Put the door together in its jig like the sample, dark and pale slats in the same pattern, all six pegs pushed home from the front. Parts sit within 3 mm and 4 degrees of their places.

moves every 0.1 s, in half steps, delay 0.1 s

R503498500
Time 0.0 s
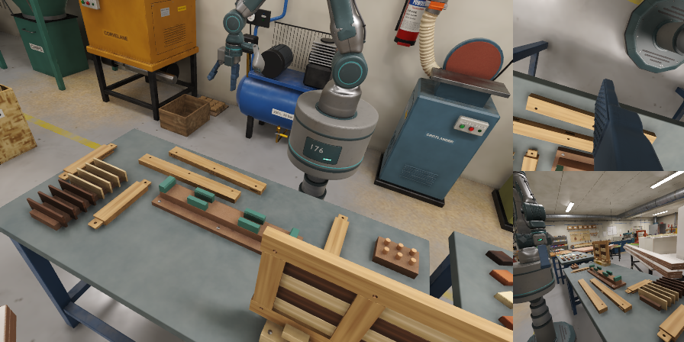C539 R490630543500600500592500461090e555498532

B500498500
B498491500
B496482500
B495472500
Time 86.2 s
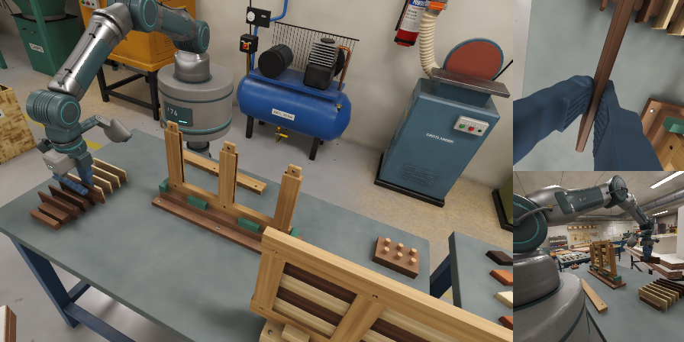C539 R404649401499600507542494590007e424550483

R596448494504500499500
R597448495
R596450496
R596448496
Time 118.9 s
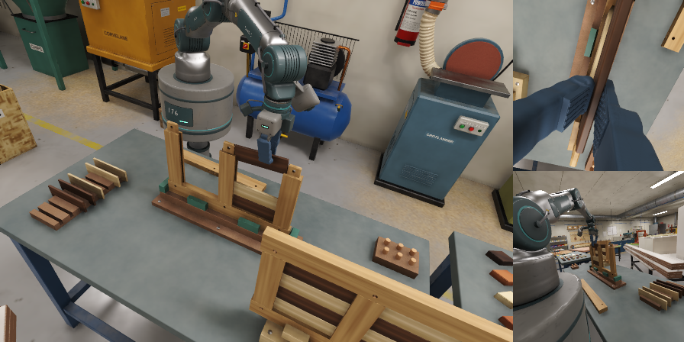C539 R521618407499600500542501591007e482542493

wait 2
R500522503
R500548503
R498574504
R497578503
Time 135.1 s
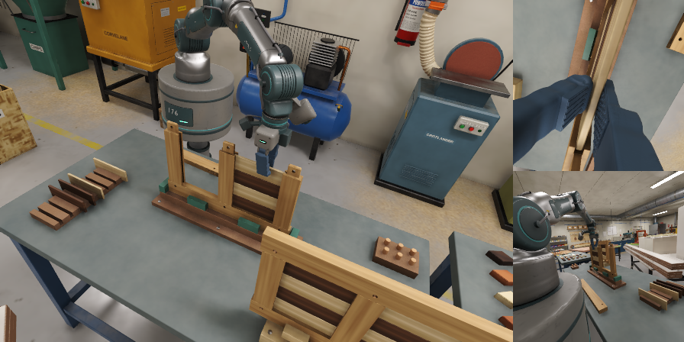C539 R521627407499600500543500590014e483545492

R500492503499500498500
R499476506
R491458505
R472440497499500498500
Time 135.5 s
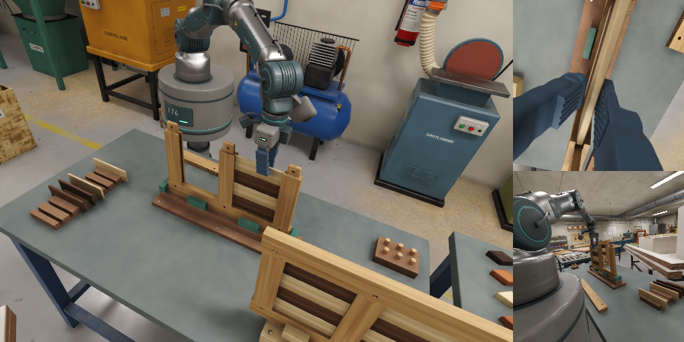C539 R521623407500600500543500590014e482543493

R446440488
R417458481500498497500
R398482480500498497500
R389496485500498497500
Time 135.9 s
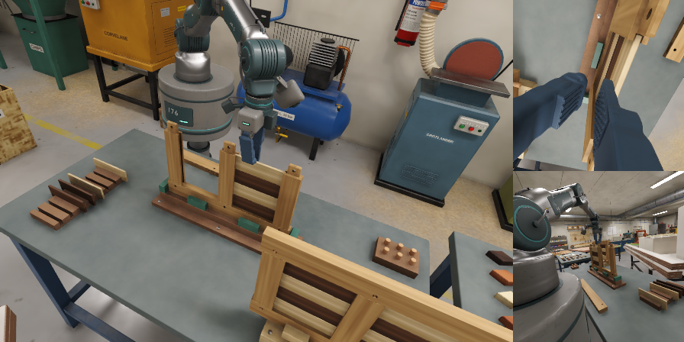C539 R508615404501600500542500591014e476539493

R390502495502498496500
R390510505
R391516512503500497500
R393522521506500498500
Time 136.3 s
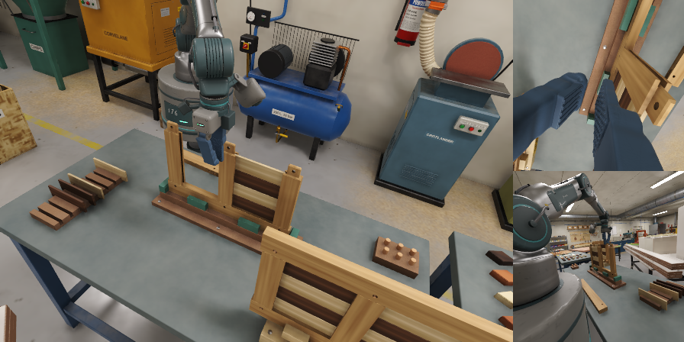C539 R482618403504600501541497591014e461532493

R392526527506498498500
R396530531506498498500
R398530537506500498500
R400532539507502499500
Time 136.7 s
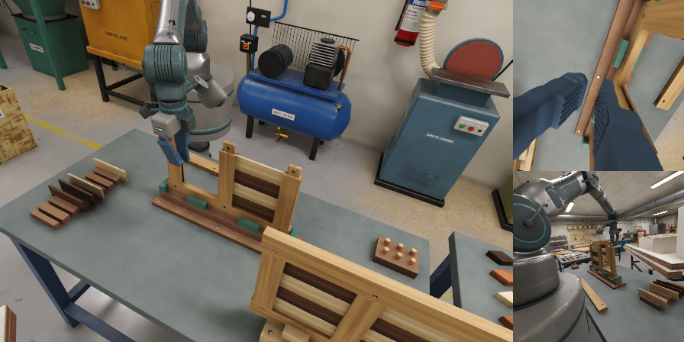C539 R460624408507600506540492591014e450528494

R399532541506502498500
R401534543506502498500
R403534546504502499500
R407538548504502499500
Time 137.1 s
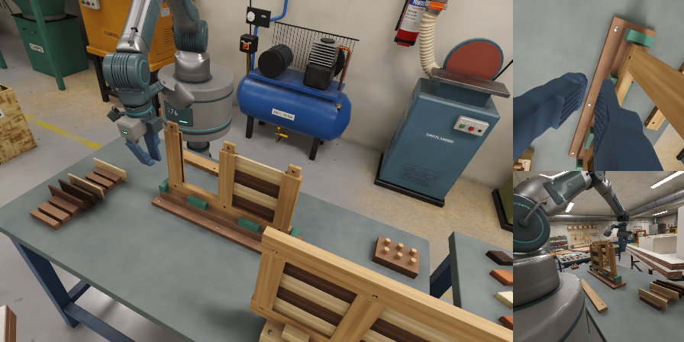C539 R439632417509599510541487590014e439526495

R410540551502502499500
R411542555500502500500
R415544560500502503500
R421546565498502504500
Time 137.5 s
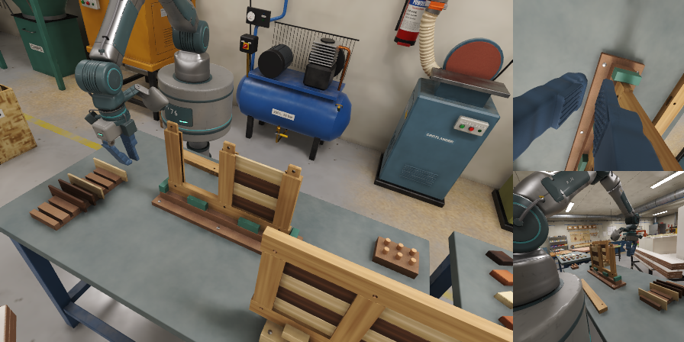C539 R420642428509599510542486590014e430525498

R427548568
R429550571495500504500
R430552573495500507500
R435552575495500507500
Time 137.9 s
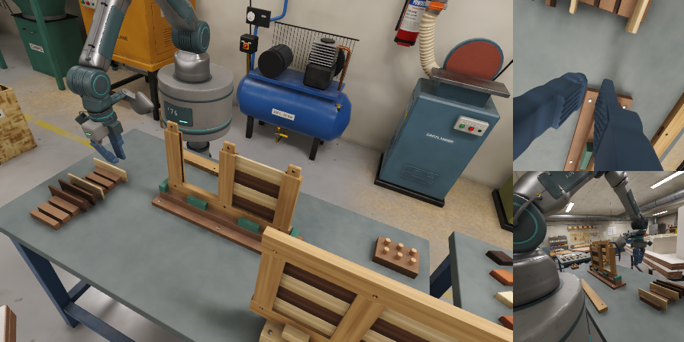C539 R407652440508599508543490590014e423523501

R436552573495500507500
R436552573495500507500
R437552575495500507500
R440554575494500505500
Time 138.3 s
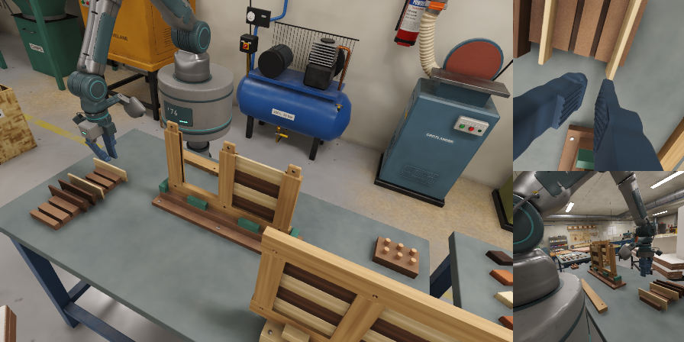C539 R391665457503600503543496590014e412523505

R448552566494500505500
R464544550495498507500
R480532532
R491514515500500503500
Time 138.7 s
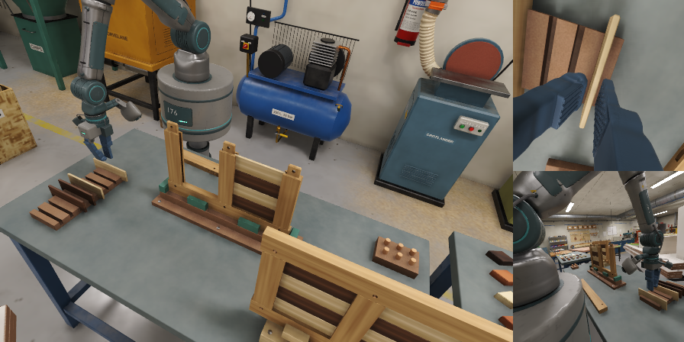C539 R383675468500600499542500591014e405526506

R498502504
hold
hold
hold
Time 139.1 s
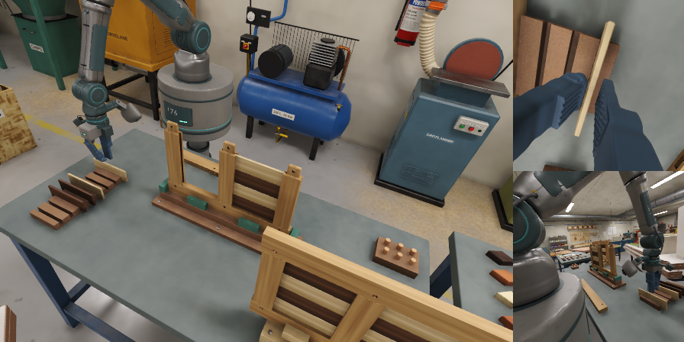C539 R382676469500600500542500591014e404527506

hold
R504498499
hold
R504498499
hold
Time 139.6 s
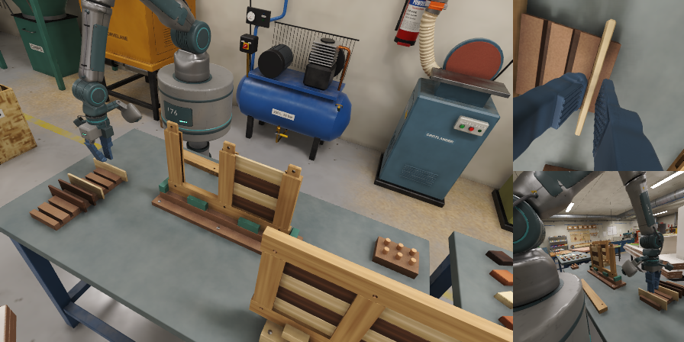C539 R383676468500600500542500591014e405527506

hold
R501500502
R509516498
R518532493
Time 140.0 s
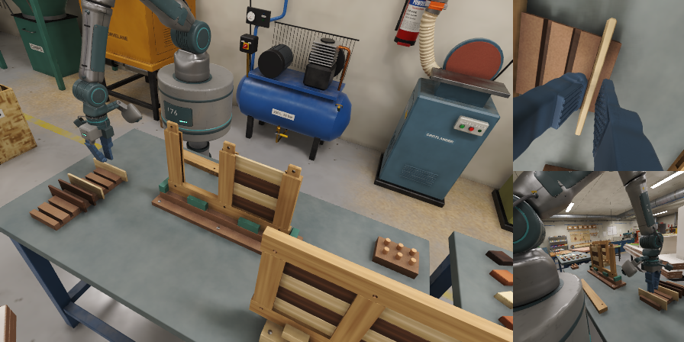C539 R383677468500600500542500591014e405528505

R525544490
R525544490
R519536492
R512524493
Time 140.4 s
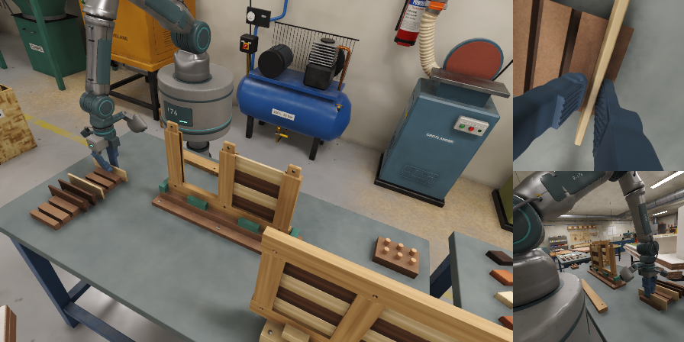C539 R388686465500600500542500591014e406535499

R507512496
hold
hold
R501498502500500500486
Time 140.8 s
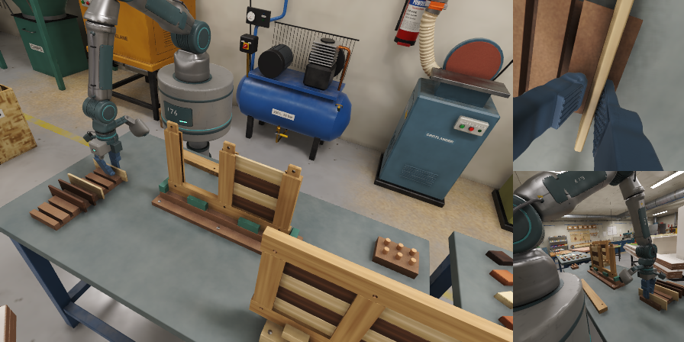C539 R389688465500600500542500591014e406536498

hold
hold
hold
hold
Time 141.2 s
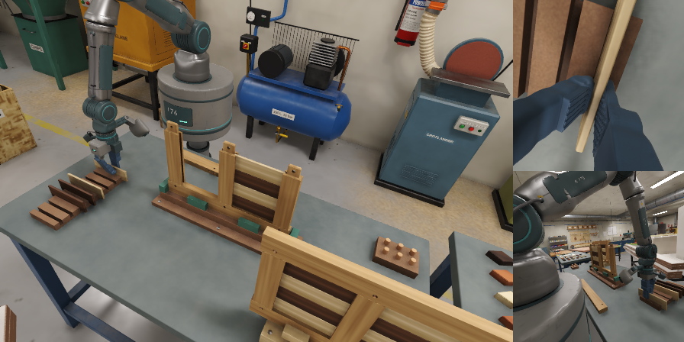C539 R389688465500600500542500591007e406536497

hold
R500474503
R501450502
R506432495
R515428487
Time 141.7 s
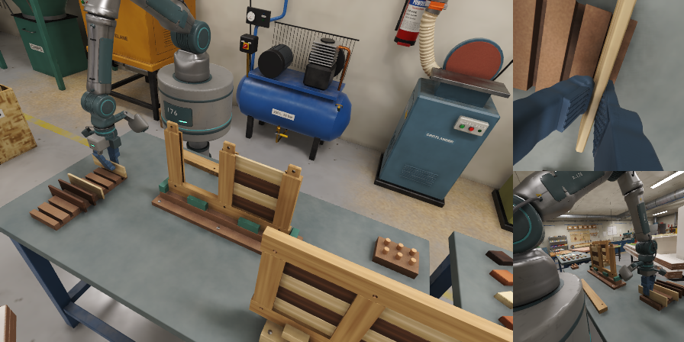C539 R389680464500600500542500591007e408530501

R534422469
R554420456
R566422445502498499500
R568426444
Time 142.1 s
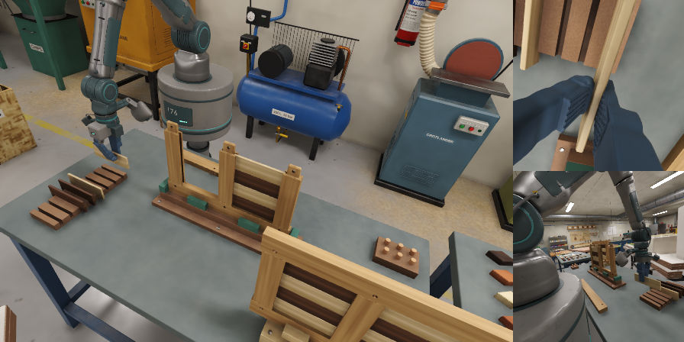C539 R397666457499600500542500591007e415522504

R569428446
R570426447
R572426446
R572426449
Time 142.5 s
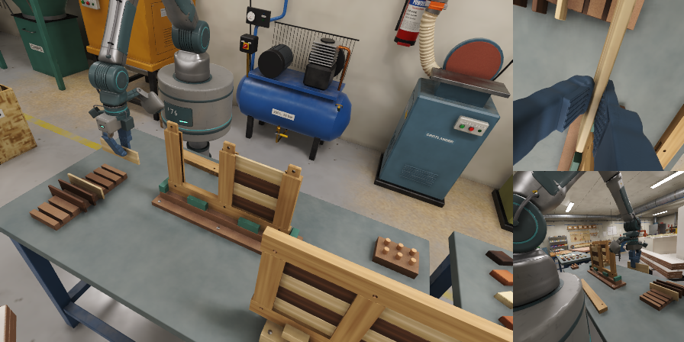C539 R414649444500600501542500591007e429515507

R573428450497498500500
R574428455
R575426456
R576424460500500500500
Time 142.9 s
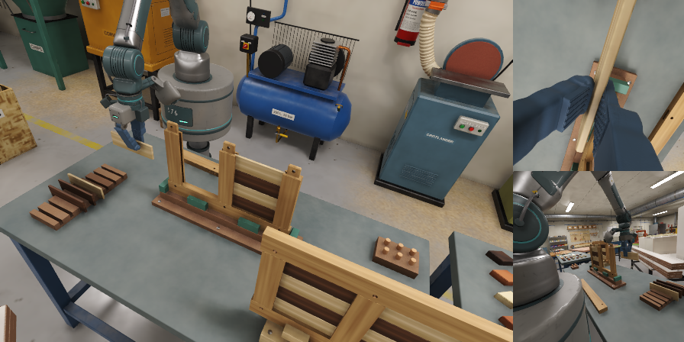C539 R428635435499600500541501591007e436513509

R577424465
R578424469
R581424475
R583424481498498501500
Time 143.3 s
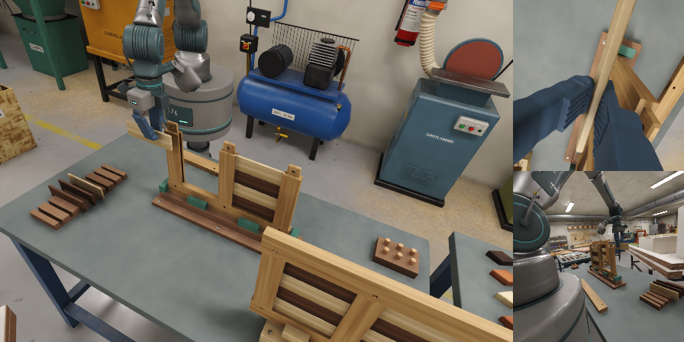C539 R447618427499600500541501591007e446510512

R588428490
R591434497500500500500
R598450505
R597468511500502497500
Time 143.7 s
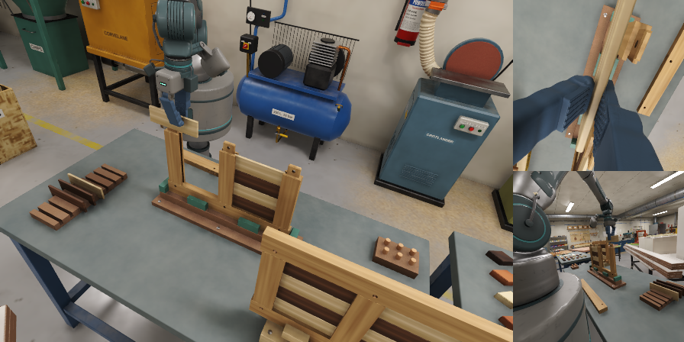C539 R464605425497600499541502591007e452509514

R577494512500502497500
R549514512502502496500
R522516508
hold
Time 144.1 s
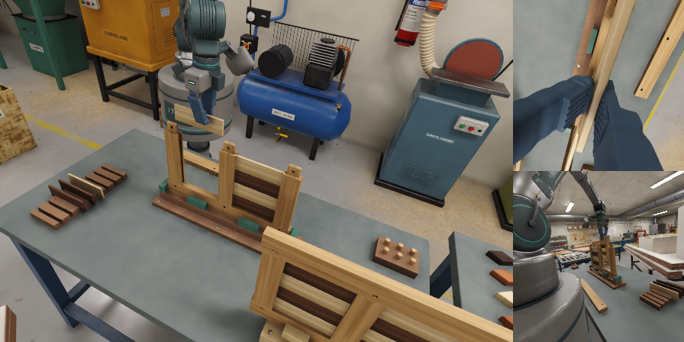C539 R478606427499600500542500591007e459509514

R498498504499500498500
hold
hold
R500496503
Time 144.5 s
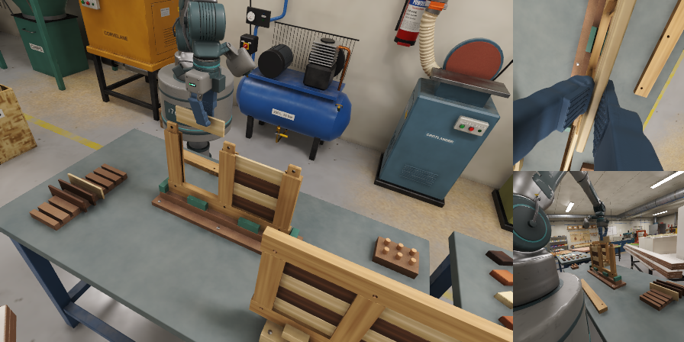C539 R478606427500600500542500591007e459509514

hold
R498496504
R497496505
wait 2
R500496503
hold
R500506503
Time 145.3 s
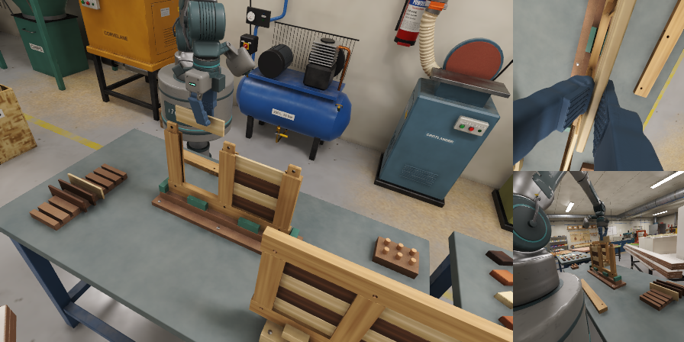C539 R478606427500600500542500591007e459509514

R498524501
R498538501
R497540503
R498536504
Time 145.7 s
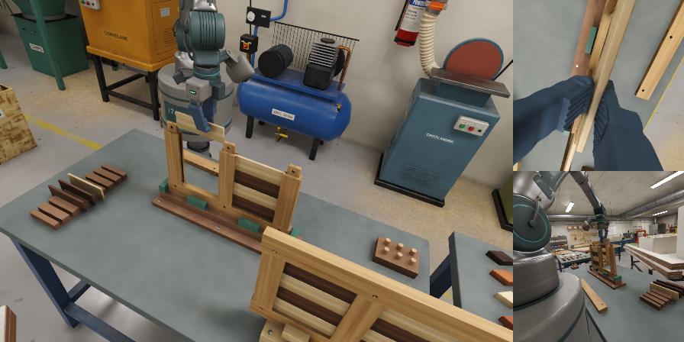C539 R478612427500600500542500591007e459510513

R498530504
R500518503
hold
hold
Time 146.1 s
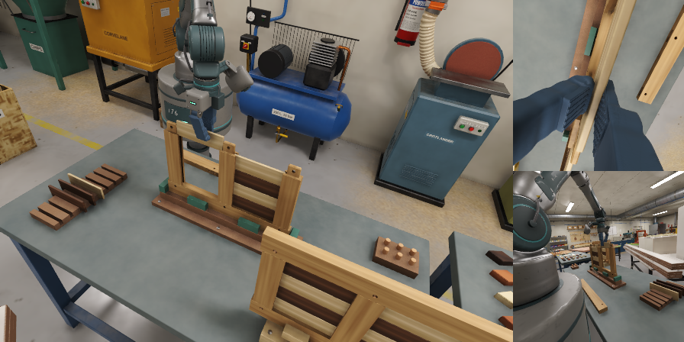C539 R478618427500600500542500591007e459512511

hold
R498526504
R500556503
R498582501
R498590501
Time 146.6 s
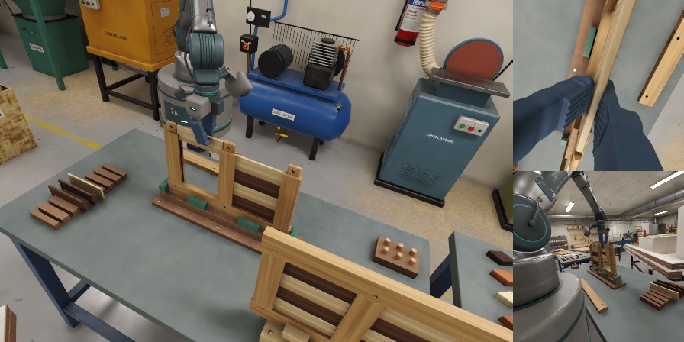C539 R478626427500600500542500591007e460516507

R498598504
R498598504
R498596504
R498594504
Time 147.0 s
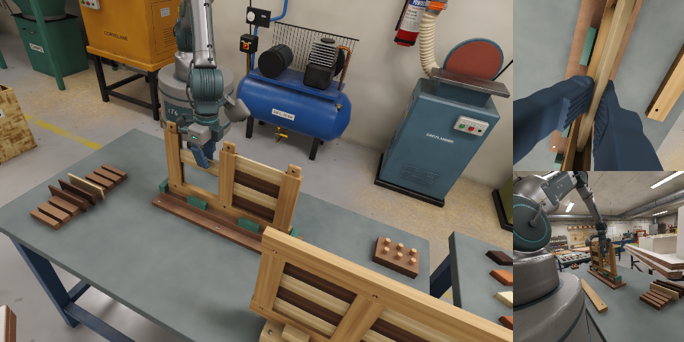C539 R478647427500600500542500591007e462525498

R500576503
R500556503
R500536503
R498522501
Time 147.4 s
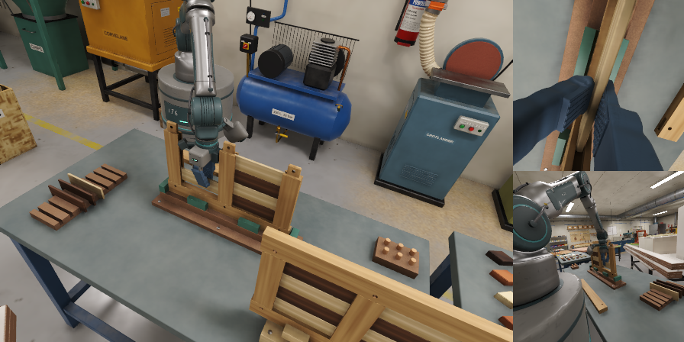C539 R478662427500600500542500591007e463531494

R498510501
hold
hold
R498498504500500500510
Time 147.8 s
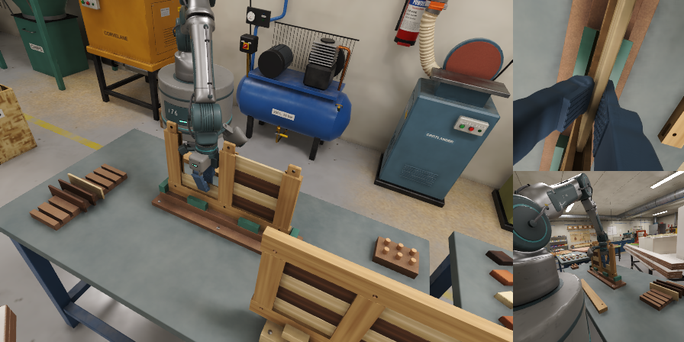C539 R478665427500600500542500591007e464533492

R498498504500500500507
hold
hold
R500492503
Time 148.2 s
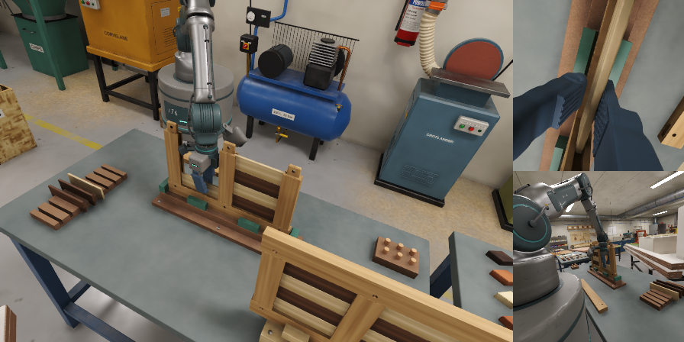C539 R478665427500600500542500591014e464533492

R500476503
R501454504
R501426504
R498404504
